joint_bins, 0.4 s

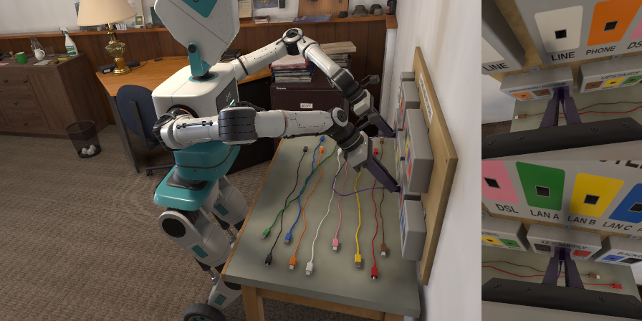R joints 113 29 -121 89 -109 52 -108, 670 -170 133, 65 -2 -76, -2 -100 1, 14. L joints 112 28 -121 87 -108 51 -111, 676 158 133, 65 -1 -76, -2 -100 -1, 14. Torso joints 288. Base. Camera 562 -1076 769, -30 80 -52, 95 29 -11

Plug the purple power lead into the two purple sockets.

134 135 127 147 119 133 141 49 134 135 127 146 121 133 139 49 128 129 128 128
